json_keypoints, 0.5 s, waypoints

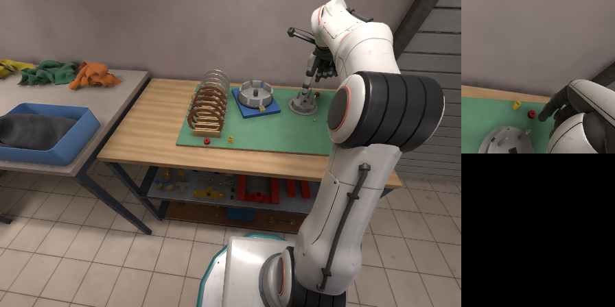R 763 -116 895, 0 0 -100, 81 -59 0, 68, tips 21 5 177, 22 127 178, 9 61 105, -14 57 94, -30 55 85. Base. Head 5 52. Camera 17 163 1323, 62 6 -78, 9 -100 0
{"arm": {"points": [763.7, -115.6, 1014.7, 727.6, -90.0, 894.8, 798.8, -141.5, 894.6], "thumb": [21.0, 5.3, 176.9], "index": [21.5, 127.5, 178.3], "middle": [8.7, 61.5, 105.5], "ring": [-14.1, 57.5, 93.9], "little": [-29.8, 55.3, 84.7]}, "base": [0.0, 0.0, 0.000], "head": [0.093, 0.900]}

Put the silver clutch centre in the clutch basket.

{"arm": {"points": [767.3, -113.9, 955.5, 731.4, -88.4, 835.6, 802.4, -139.6, 835.4], "thumb": [20.7, 5.1, 176.8], "index": [20.8, 128.0, 178.3], "middle": [8.7, 61.6, 105.8], "ring": [-13.7, 57.5, 93.9], "little": [-29.9, 55.2, 84.7]}, "base": [0.0, -0.1, 0.000]}
